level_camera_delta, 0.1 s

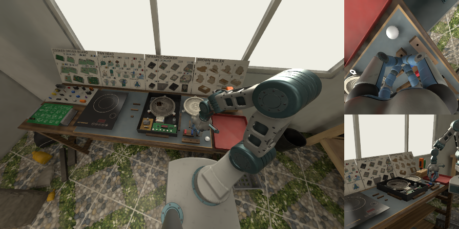R 178 687 351, 0 100 0, -99 0 12, 6, tips 0 -8 152, 13 0 156, 0 17 158, -12 0 156. Base. Head 3 55. Camera 761, 0 82 57, 100 0 0

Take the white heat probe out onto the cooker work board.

R501512500500500500494t500520487i460500466m500456464r539500468 B500500500 E500499
